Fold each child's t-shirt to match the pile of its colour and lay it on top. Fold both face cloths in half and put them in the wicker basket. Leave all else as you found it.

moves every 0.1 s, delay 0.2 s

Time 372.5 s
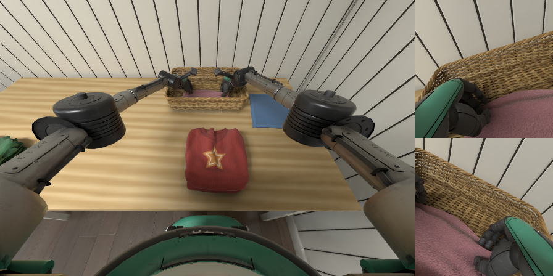C555 R519620404476597508501492600021t516532623i520567625m504568625r488564621l472565609e553556297 L477621407535592519516514402005t518454621i521424625m504445625r488435622l473413609e439557296 E500549

Lt498506502r500502500
Rt499496501
hold
R500505498t499495501i501501500m500501500r499501500l500502500 L500502500t498504501i500499500
R500504498t499494501r500504500l500505500 Lm500499500
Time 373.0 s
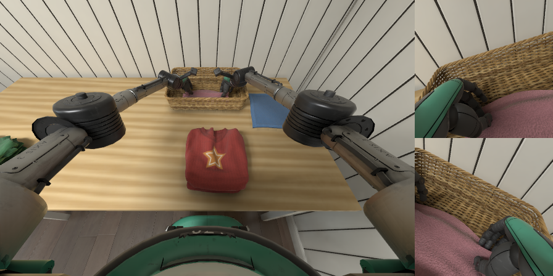C555 R519620404476597508501492600022t516531623i520567625m504568625r488564621l472565609e553556297 L477621407535592519516514402012t517460623i521420625m504447625r487437622l473413609e439557296 E500549

R501504498t499493501i500502500r500506500l500507500 L500502499499501501500t499507501i500502500m500495500r500498500l500504500
R501504498t499495501i500499500m500499501r500504501l500503500 L500502498498501501500t499509501i500510500m500490500r500497500l500512501
R501504498499500499500t499495501i500499500 L500502498498501501500t499513501i500511500m500488500r500494500l500513500
R501504498498500499500t499498501i500497500m500497500r500500501l500498500 L500501498498501501500t499510501i500510500m500489500r500497500l499509500
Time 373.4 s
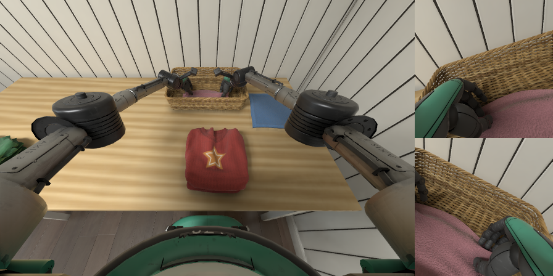C555 R519620404476597507501493600025t516529624i521569625m504569625r488567621l472571609e555556297 L477621406534592517515513402017t516465623i521423625m504443625r488435622l472418610e439557296 E500549

Rt499503500m500499500r500495500l501495500 L501501498498501501500t499509501r500497500l500506499
Rt500510498i500495499m500497499 L501502499499501501500t499503501i500501501m500500501r500501500l500501500
R500504498t501517495i500492498m500495499r500495500l500496500 L501502499499502501500i500499500m500500501r500504500l501505500
R501505498498500499500t501521493i499489497m500493498l500497500 L501502498498502501500t500493498i500503499m500502499r500505500l500507500
